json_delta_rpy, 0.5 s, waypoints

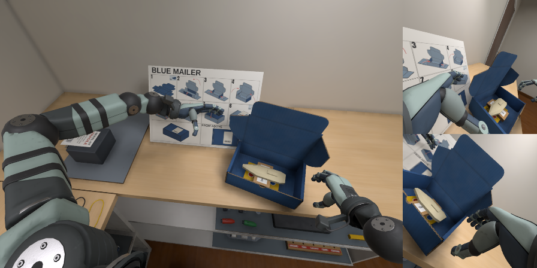R 480 -134 930, 27 21 -94, 92 22 31, 56, tips 12 3 105, 18 72 105, 3 72 105, -11 74 102. L 523 213 992, -19 -89 -42, -98 21 -1, 81, tips 13 31 88, 18 -110 90, 4 -110 91, -11 -111 88. Base. Head 28 47. Camera 123 39 1415, 60 32 -73, 47 -88 0

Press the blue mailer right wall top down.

{"right": {"position": {"x": 10.4, "y": 17.6, "z": -17.0}, "rotation": {"roll": -7.5, "pitch": -2.5, "yaw": 1.3}, "grip": 0.69, "thumb": {"thumb_x": 0.2, "thumb_y": 1.7, "thumb_z": -0.9}, "index": {"index_x": 0.0, "index_y": 1.8, "index_z": 0.0}, "middle": {"middle_x": 0.2, "middle_y": 1.0, "middle_z": 0.3}, "ring": {"ring_x": 0.0, "ring_y": 0.5, "ring_z": 0.0}}, "left": {"position": {"x": 14.2, "y": -3.9, "z": -1.2}, "rotation": {"roll": -4.9, "pitch": 1.6, "yaw": -0.7}, "thumb": {"thumb_x": 0.0, "thumb_y": 0.0, "thumb_z": -0.1}, "index": {"index_x": 0.0, "index_y": -0.2, "index_z": -0.1}, "middle": {"middle_x": 0.0, "middle_y": -0.2, "middle_z": -0.1}, "ring": {"ring_x": 0.1, "ring_y": 0.4, "ring_z": 0.3}}, "base": {"forward": 0.1, "left": 0.0, "turn_left": 0.0}}
